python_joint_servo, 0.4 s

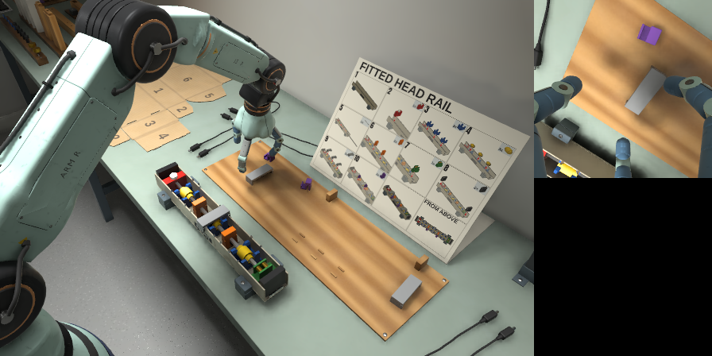R joints -2 40 78 15 50 94, 584 70 76, 4 20 -98, -20 -96 -21, 93, tips 0 -55 147, 47 27 147, -47 27 147. Torso joints 252. Base. Camera -44 -484 752, 57 46 -67, 61 -79 -2
arm.servo_j([-0.032, 0.705, 1.369, 0.258, 0.881, 1.646])
arm.gripper.move(0.093)
arm.move_thumb(0.000, -0.055, 0.147)
arm.move_index(0.047, 0.027, 0.147)
arm.move_middle(-0.047, 0.027, 0.147)
torso.move(0.252)
base.move(0.000, 0.000, 0.000)

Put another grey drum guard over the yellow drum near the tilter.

arm.servo_j([-0.028, 0.764, 1.335, 0.300, 0.852, 1.609])
arm.move_thumb(0.000, -0.054, 0.147)
arm.move_middle(-0.047, 0.028, 0.147)
